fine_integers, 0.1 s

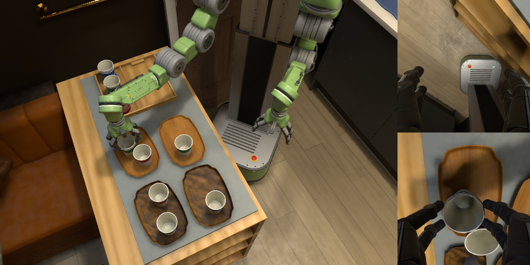R 624 -341 896, 0 0 -100, -81 59 0, 63, tips 18 -40 147, 18 39 146, -18 39 147, -18 -41 146. L 337 193 896, 0 0 -100, 0 -100 0, 126, tips 18 74 147, 18 -74 147, -18 -74 147, -18 74 147. Base. Camera 1089 238 2048, -46 -24 -85, -42 91 -2
62378,-34141,89606,14218,-28007,-28,6287,1848,-3977,14670,1842,3911,14627,-1842,3866,14652,-1842,-4063,14648,33678,19310,89630,31402,14,-5,12610,1842,7401,14657,1842,-7408,14653,-1842,-7408,14653,-1842,7408,14653,0,0,0

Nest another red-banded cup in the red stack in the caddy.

62399,-34077,90107,14218,-28007,-26,4787,1848,-3809,14664,1842,3618,14592,-1842,3611,14609,-1842,-3704,14627,33687,19302,89627,31397,14,8,12610,1842,7401,14657,1842,-7408,14653,-1842,-7408,14653,-1842,7408,14653,0,9,-1
